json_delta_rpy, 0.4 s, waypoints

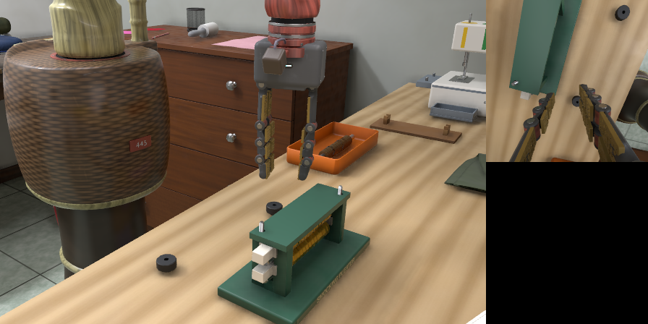R 674 -85 114, 0 0 -100, -91 -40 0, 42. Camera 1055 -620 383, -61 70 -38, 75 66 1

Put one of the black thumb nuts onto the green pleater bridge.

{"arm": {"position": {"x": -41.8, "y": 32.9, "z": -70.0}, "rotation": {"roll": 0.4, "pitch": 0.5, "yaw": 11.9}}}
